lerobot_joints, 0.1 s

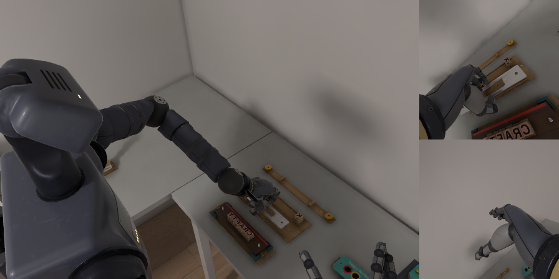R joints -22 35 38 142 -100 32 -117, 418 -277 1305, 50 87 3, 85 -50 20, 96, tips 15 -12 123, 21 106 124, 4 106 125, -13 107 122, -28 104 102. L joints 59 38 -98 101 19 -69 96, 519 149 877, 1 0 -100, -98 -19 -1, 19, tips 17 -22 107, 17 -68 108, 7 -45 63, -10 -41 57, -22 -41 51. Torso joints 831. Camera 145 -516 1878, 24 70 -67, 90 -42 -12
{"right_j1.pos": -21.9, "right_j2.pos": 34.6, "right_j3.pos": 37.9, "right_j4.pos": 142.2, "right_j5.pos": -99.6, "right_j6.pos": 32.4, "right_j7.pos": -117.5, "right_grip.pos": 100, "right_thumb_x.pos": 14.9, "right_thumb_y.pos": -12.0, "right_thumb_z.pos": 123.1, "right_index_x.pos": 21.1, "right_index_y.pos": 105.6, "right_index_z.pos": 124.2, "right_middle_x.pos": 3.9, "right_middle_y.pos": 106.3, "right_middle_z.pos": 125.3, "right_ring_x.pos": -12.5, "right_ring_y.pos": 106.7, "right_ring_z.pos": 121.6, "right_little_x.pos": -28.1, "right_little_y.pos": 104.4, "right_little_z.pos": 102.2, "left_j1.pos": 58.7, "left_j2.pos": 37.7, "left_j3.pos": -97.8, "left_j4.pos": 101.4, "left_j5.pos": 18.8, "left_j6.pos": -69.2, "left_j7.pos": 96.2, "left_grip.pos": 20, "left_thumb_x.pos": 16.9, "left_thumb_y.pos": -22.3, "left_thumb_z.pos": 107.3, "left_index_x.pos": 17.1, "left_index_y.pos": -68.4, "left_index_z.pos": 108.1, "left_middle_x.pos": 6.5, "left_middle_y.pos": -44.5, "left_middle_z.pos": 63.3, "left_ring_x.pos": -10.0, "left_ring_y.pos": -41.5, "left_ring_z.pos": 57.2, "left_little_x.pos": -21.6, "left_little_y.pos": -41.1, "left_little_z.pos": 51.4, "t1.pos": 831.0}

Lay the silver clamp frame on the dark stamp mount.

{"right_j1.pos": -21.8, "right_j2.pos": 34.7, "right_j3.pos": 37.9, "right_j4.pos": 142.2, "right_j5.pos": -99.6, "right_j6.pos": 32.4, "right_j7.pos": -117.4, "right_grip.pos": 100, "right_thumb_x.pos": 14.9, "right_thumb_y.pos": -12.0, "right_thumb_z.pos": 123.1, "right_index_x.pos": 21.1, "right_index_y.pos": 105.6, "right_index_z.pos": 124.3, "right_middle_x.pos": 3.9, "right_middle_y.pos": 106.3, "right_middle_z.pos": 125.3, "right_ring_x.pos": -12.6, "right_ring_y.pos": 106.7, "right_ring_z.pos": 121.6, "right_little_x.pos": -28.2, "right_little_y.pos": 104.3, "right_little_z.pos": 102.2, "left_j1.pos": 56.1, "left_j2.pos": 38.8, "left_j3.pos": -99.4, "left_j4.pos": 109.2, "left_j5.pos": 14.7, "left_j6.pos": -75.2, "left_j7.pos": 100.7, "left_grip.pos": 4, "left_thumb_x.pos": 16.1, "left_thumb_y.pos": -27.2, "left_thumb_z.pos": 104.5, "left_index_x.pos": 18.3, "left_index_y.pos": -60.8, "left_index_z.pos": 105.0, "left_middle_x.pos": 6.5, "left_middle_y.pos": -44.9, "left_middle_z.pos": 62.6, "left_ring_x.pos": -10.6, "left_ring_y.pos": -41.9, "left_ring_z.pos": 56.7, "left_little_x.pos": -21.1, "left_little_y.pos": -40.6, "left_little_z.pos": 51.7, "t1.pos": 830.8}
